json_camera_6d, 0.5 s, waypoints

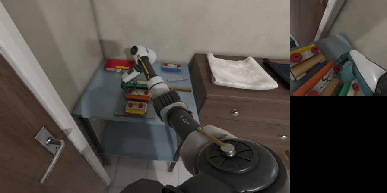R -88 -39 806, -2 70 71, -97 17 -19, 18, tips 14 30 124, 24 63 125, 6 62 125, -10 43 56, -22 41 51. Base. Head -39 44. Camera 611, 2 -70 -72
{"arm": {"position": [-0.088, -0.039, 0.806], "rotation": [0.260, 0.693, -0.672, -0.966, 0.173, -0.194], "gripper": 0.018, "thumb": [0.014, 0.030, 0.124], "index": [0.024, 0.063, 0.125], "middle": [0.006, 0.062, 0.125], "ring": [-0.010, 0.043, 0.056], "little": [-0.022, 0.041, 0.051]}, "base": [0.000, 0.000, 0.000], "head": [-0.688, 0.771]}

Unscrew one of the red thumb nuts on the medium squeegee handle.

{"arm": {"position": [-0.088, -0.039, 0.806], "rotation": [0.019, 0.718, -0.696, -1.000, 0.001, -0.026], "gripper": 0.035, "thumb": [0.015, 0.020, 0.125], "index": [0.024, 0.073, 0.125], "middle": [0.006, 0.072, 0.125], "ring": [-0.010, 0.042, 0.058], "little": [-0.021, 0.039, 0.053]}, "base": [0.000, 0.000, 0.000], "head": [-0.686, 0.772]}
